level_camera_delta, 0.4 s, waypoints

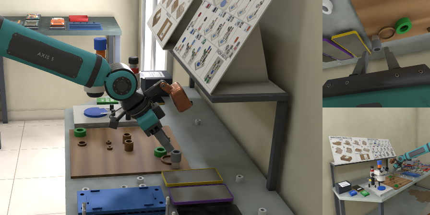R 36 556 1199, 58 81 10, -19 1 98, 41. Camera 637, 1 35 94, 100 -4 0

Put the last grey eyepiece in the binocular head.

R524533506501500500500
